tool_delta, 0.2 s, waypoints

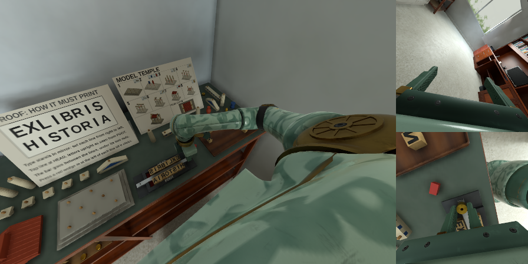R -47 542 295, 0 100 -1, 44 -1 -90, 24. L -239 755 -382, 29 25 -92, -66 -65 -38, 110. Base. Head -38 51. Camera 1381, 0 78 63, 100 0 0

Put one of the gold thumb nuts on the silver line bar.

R500500505500500500477 B500500500
